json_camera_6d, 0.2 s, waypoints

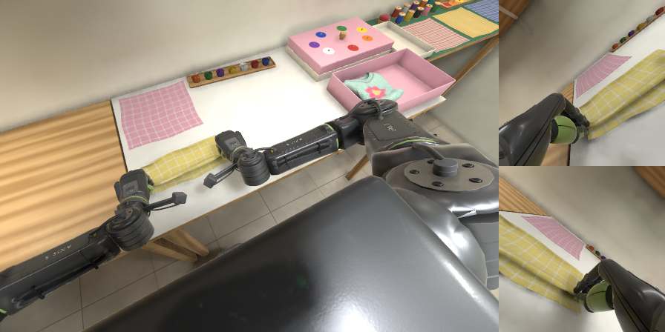R -84 -45 655, -18 19 97, -44 -89 9, 0, tips 14 41 125, 22 50 126, 4 49 125, -13 47 122, -28 49 110. L -297 60 595, -18 19 97, 43 90 -10, 0, tips 13 -41 125, 21 -52 126, 4 -47 125, -13 -47 122, -28 -49 110. Base. Head -27 60. Camera 570, 0 -49 -87
{"right": {"position": [-0.084, -0.045, 0.655], "rotation": [-0.880, 0.407, -0.245, -0.438, -0.894, 0.089], "gripper": 0.000, "thumb": [0.014, 0.041, 0.125], "index": [0.022, 0.050, 0.126], "middle": [0.004, 0.049, 0.125], "ring": [-0.013, 0.047, 0.122], "little": [-0.028, 0.049, 0.110]}, "left": {"position": [-0.297, 0.060, 0.595], "rotation": [0.886, -0.398, 0.239, 0.429, 0.898, -0.095], "gripper": 0.000, "thumb": [0.013, -0.041, 0.125], "index": [0.021, -0.052, 0.126], "middle": [0.004, -0.047, 0.125], "ring": [-0.013, -0.047, 0.122], "little": [-0.028, -0.049, 0.110]}, "base": [0.000, 0.000, 0.000], "head": [-0.479, 1.052]}

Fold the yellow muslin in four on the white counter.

{"right": {"position": [-0.083, -0.043, 0.651], "rotation": [-0.880, 0.406, -0.245, -0.442, -0.890, 0.109], "gripper": 0.000, "thumb": [0.015, 0.043, 0.123], "index": [0.021, 0.052, 0.125], "middle": [0.004, 0.055, 0.124], "ring": [-0.013, 0.055, 0.122], "little": [-0.027, 0.055, 0.110]}, "left": {"position": [-0.296, 0.062, 0.592], "rotation": [0.886, -0.398, 0.239, 0.433, 0.894, -0.115], "gripper": 0.000, "thumb": [0.015, -0.043, 0.123], "index": [0.021, -0.053, 0.125], "middle": [0.004, -0.056, 0.126], "ring": [-0.013, -0.055, 0.122], "little": [-0.027, -0.055, 0.110]}, "base": [0.000, 0.000, 0.000], "head": [-0.479, 1.052]}
